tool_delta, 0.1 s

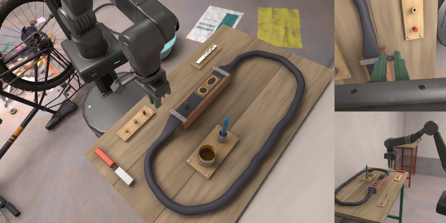R -92 528 367, -1 100 0, -68 0 74, 12. Camera 1462, -9 84 53, 99 11 0

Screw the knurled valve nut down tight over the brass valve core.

R472486493500500447488
